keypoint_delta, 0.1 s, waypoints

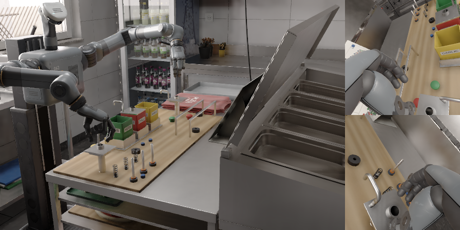R -272 501 1305, 1 100 0, 100 -1 8, 42, tips 17 18 124, 26 76 125, 6 76 124, -13 40 67. L 10 405 1949, -1 100 0, -16 -1 99, 36, tips 17 -20 123, 26 -73 124, 6 -73 125, -13 -40 67. Base. Camera 649, -1 31 95, 100 2 0

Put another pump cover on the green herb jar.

R502524499498500500498501502t500500500i500500500m500500500r500500500 L499500499501500505502501496t500500500i500500500m500500500r500500500 B500500500
